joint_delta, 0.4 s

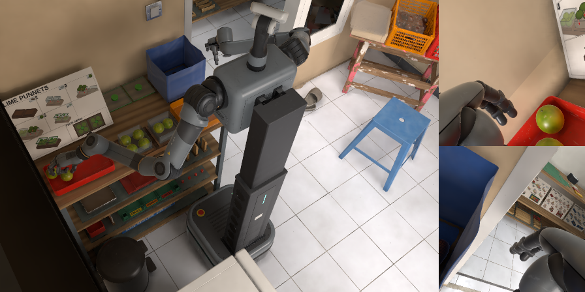R joints 35 56 -63 105 25 -67 83, 574 -206 138, -8 3 -100, 96 -28 -9, 96, tips 17 -13 122, 29 104 124, 6 107 125, -13 40 67. L joints -17 36 10 79 -22 -52 82, 359 714 92, 2 35 -94, -29 -89 -34, 60, tips 17 -8 123, 27 -85 125, 6 -85 125, -13 -40 67. Torso joints 862. Base. Camera -754 814 1726, 43 -37 -82, -57 -82 7

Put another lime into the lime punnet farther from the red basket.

R500499500499500500500500t500501500i500502500m500499500r500500500 L524503502488556473495499t500500500m500500500r500500500 B500500500
